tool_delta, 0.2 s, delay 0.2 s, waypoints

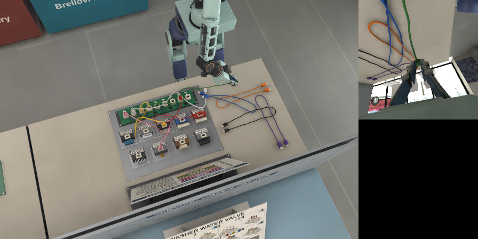R 332 1456 789, 62 78 11, -17 0 99, 15. Base. Camera 1550, 3 93 37, 100 -3 0

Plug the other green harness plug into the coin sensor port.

R485488405531519549485 B500500500
